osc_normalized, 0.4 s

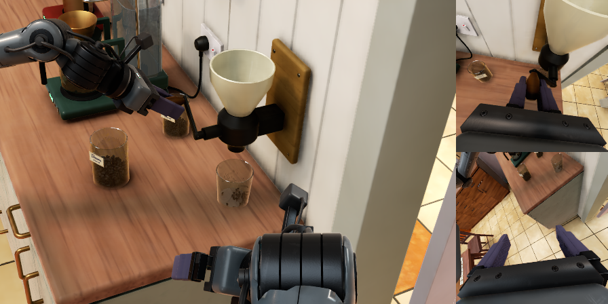R 388 -155 376, -2 71 -70, 87 -33 -36, 94. L 576 377 235, 78 -4 -62, -5 -100 -1, 26. Camera 94 -636 1013, 41 67 -62, 87 -48 5

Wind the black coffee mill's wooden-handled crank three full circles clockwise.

[0.000, 0.003, 0.000, 0.000, 0.000, -0.001, -1.00, -0.035, -0.540, 0.065, 0.000, 0.000, -0.001, 0.49]
